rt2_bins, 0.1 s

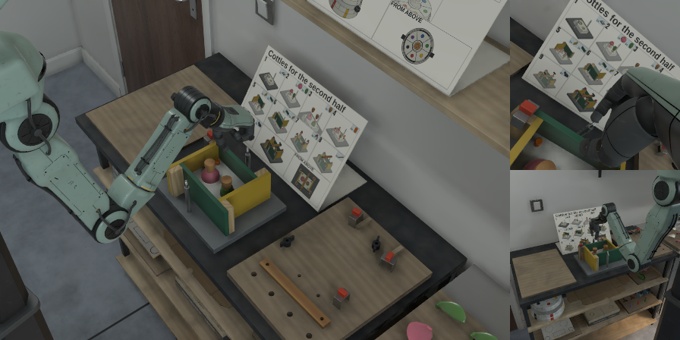R 606 -40 178, 4 2 -100, 98 -18 3, 17, tips 19 31 149, 20 82 150, 8 52 89, -13 48 80. Camera -315 -942 1434, 51 46 -73, 67 -75 0

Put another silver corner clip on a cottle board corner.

0 125 109 128 124 129 130 217 128 128 128 128 128 128 128 128 128 128 128 128
